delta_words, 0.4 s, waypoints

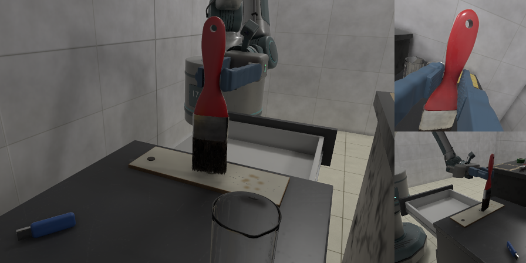R 17 97 501, -50 5 -86, -87 -3 50, 27. Camera 293, 1 36 93, 100 -3 0

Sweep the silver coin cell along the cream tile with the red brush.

R down 9 tipaway 0 close 15
